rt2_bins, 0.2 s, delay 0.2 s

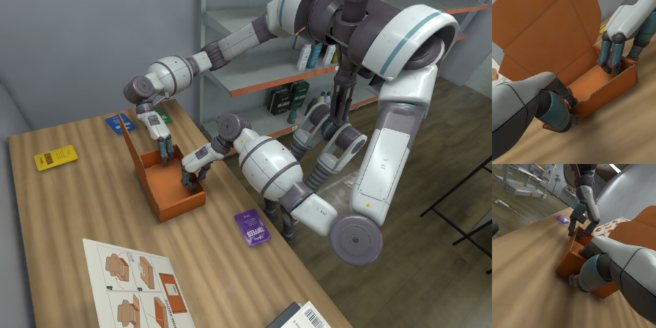R 599 -204 813, 1 23 -97, 1 97 23, 6, tips 22 55 151, 30 81 154, 6 82 154. L 556 -23 834, 2 1 -100, -100 6 -2, 1, tips 21 -45 153, 32 -68 154, 5 -67 154. Base. Camera 804 499 1562, -46 -51 -73, -83 54 14

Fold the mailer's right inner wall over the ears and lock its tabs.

0 128 128 128 128 128 128 255 128 128 128 128 128 128 128 128 128 128 128 128 128 128 128 198 127 135 128 127 122 128 128 121 128 128 128 128
